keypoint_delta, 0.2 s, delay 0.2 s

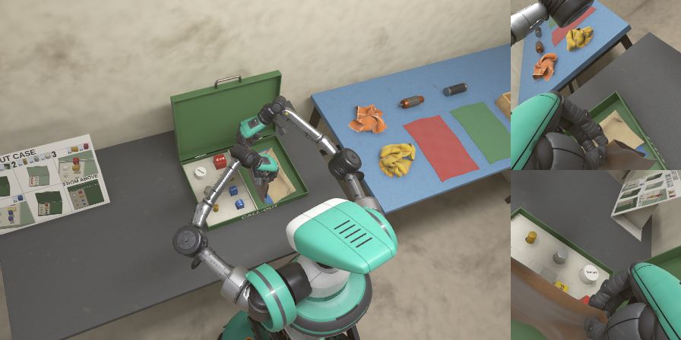R 139 1440 1049, 0 100 0, -93 0 -36, 0, tips 15 44 122, 21 55 125, 4 55 124, -13 52 122, -27 54 110. L 206 1421 882, 1 100 1, -92 2 -38, 0, tips 16 -45 122, 21 -58 126, 4 -55 124, -12 -52 122, -28 -53 109. Base. Camera 1637, 10 83 54, 99 -12 0

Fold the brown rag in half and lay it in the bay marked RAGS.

R500500500t501509496i499492497m500499500r500500500l500500500 L500500500t501491497i498510496m500502499r500500500l500500500 B500500500
